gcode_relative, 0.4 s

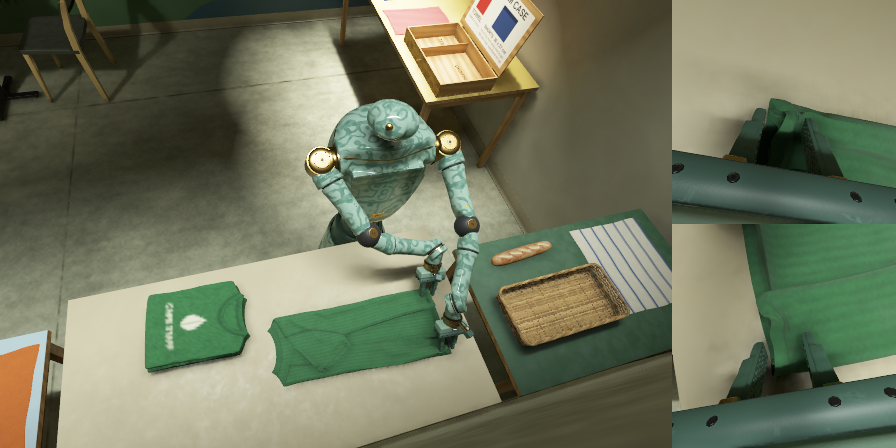R 485 137 818, 53 -11 -84, -2 -99 11, 39. L 706 135 818, 53 -9 -84, -2 -100 10, 40. Base. Camera 923 -472 2293, -48 18 -86, 23 97 8

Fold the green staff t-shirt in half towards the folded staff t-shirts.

T1 G91 G1 X-0.3 Y-3.6 Z-0.7 A0.8 B0.2 C-0.2 S33.2
T2 G91 G1 X0.1 Y-3.9 Z0.0 A0.6 B0.1 C0.2 S32.3
